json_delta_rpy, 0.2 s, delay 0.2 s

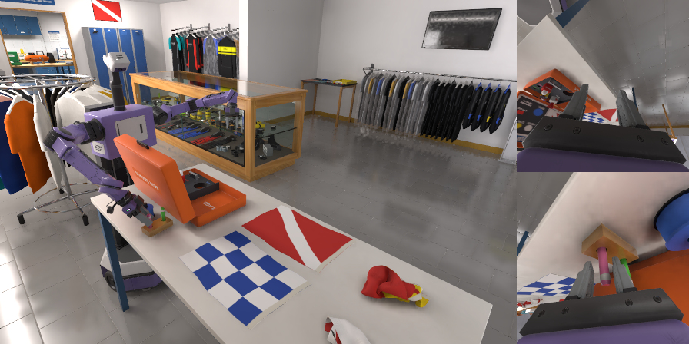R 658 -360 66, 40 41 -82, -71 70 0, 35. L 490 489 256, 28 -38 -88, 80 60 0, 52. Base. Camera 1590 -1024 776, -46 78 -41, 86 52 2

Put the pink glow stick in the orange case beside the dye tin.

{"right": {"grip": 0.29}}
